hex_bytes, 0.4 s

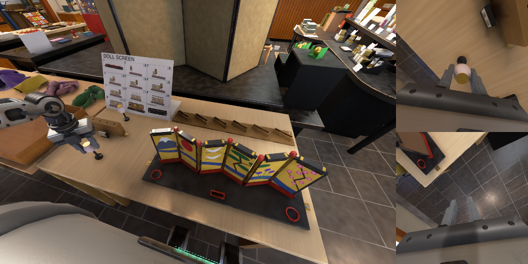R 510 244 139, 0 100 0, 65 0 76, 24. L -430 433 305, -1 100 0, 87 0 49, 37. Base. Head 16 48. Camera 506, 0 74 67, 100 0 0

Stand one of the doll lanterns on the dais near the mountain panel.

800800800800800800C606259BE64B8008028BBB0B800800800800800
